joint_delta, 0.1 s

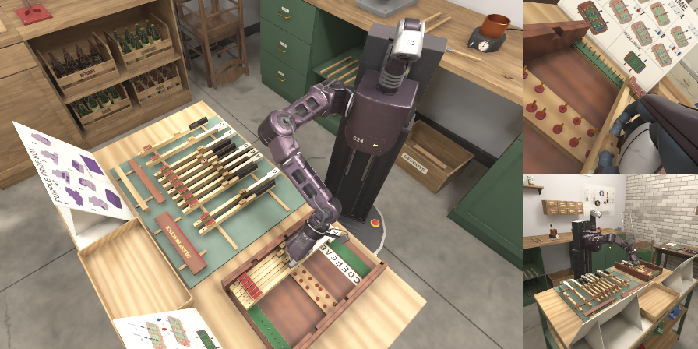R joints 105 19 -122 95 64 -71 109, 569 -60 65, 0 -1 -100, 91 -42 0, 11, tips 14 22 91, 15 54 92, 6 37 54, -8 35 49, -18 34 44. Torso joints 562. Base. Camera 967 8 967, -56 -27 -78, -44 90 0

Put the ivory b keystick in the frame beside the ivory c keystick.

R487496493505471499525489t500502499i501495498m500500500r500500500l501499500
